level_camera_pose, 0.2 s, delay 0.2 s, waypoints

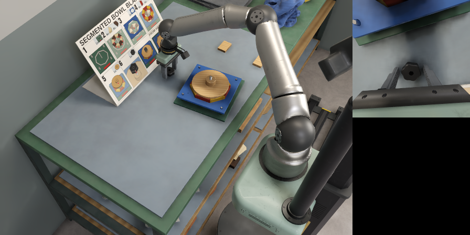R -37 1134 1111, 0 100 0, -60 0 -80, 58. Camera 1162, -1 80 61, 100 1 0
R491784528500600500440500420058

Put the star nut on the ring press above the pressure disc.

R491783528500600500440500420033
